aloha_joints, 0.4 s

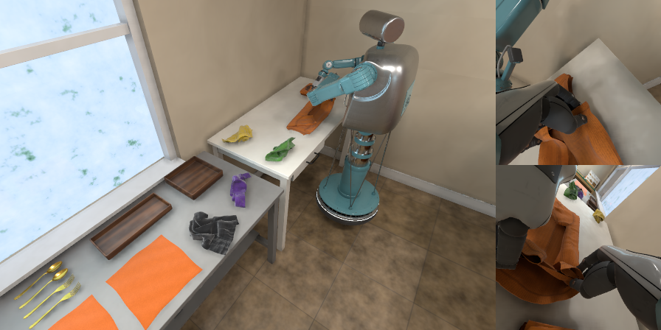R joints 48 51 -56 95 87 -59 -45, 463 -211 870, 0 0 -100, 28 96 0, 0, tips 17 44 122, 21 58 125, 4 50 123. L joints 59 -6 -87 87 40 -59 21, 333 -205 871, 1 0 -100, -30 95 0, 0, tips 16 -42 122, 21 -57 125, 4 -54 124. Torso joints 338. Base. Camera -271 1543 1759, 48 -59 -65, -79 -61 -4
[1.035, -0.109, -1.518, 1.518, 0.700, -1.034, 0.373, 0.00, 0.016, -0.042, 0.122, 0.021, -0.057, 0.125, 0.004, -0.054, 0.124, 0.841, 0.886, -0.975, 1.661, 1.517, -1.022, -0.788, 0.00, 0.017, 0.044, 0.122, 0.021, 0.058, 0.125, 0.004, 0.050, 0.123, 0.338, 0.000, 0.000, 0.000]

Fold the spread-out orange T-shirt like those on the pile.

[1.154, -0.062, -1.529, 1.644, 0.784, -1.083, 0.456, 0.00, 0.021, -0.075, 0.104, 0.020, -0.032, 0.113, 0.005, -0.044, 0.119, 0.925, 0.900, -0.990, 1.744, 1.520, -1.071, -0.674, 0.00, 0.021, 0.075, 0.103, 0.019, 0.031, 0.112, 0.005, 0.043, 0.118, 0.338, 0.000, 0.000, 0.000]
